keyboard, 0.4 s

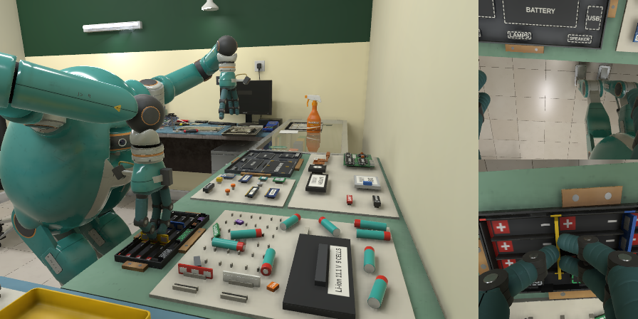R -176 295 620, -1 100 2, 30 -1 95, 0, tips 0 -8 145, 12 7 146, -12 7 146. L -42 123 1237, 0 100 0, -29 0 -96, 126, tips 0 75 145, 12 -74 147, -12 -74 147. Base. Camera 327, 0 24 97, 100 2 0

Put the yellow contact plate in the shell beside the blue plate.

R> f2 thumb 0 -8 4 index 0 5 3 middle 0 5 3
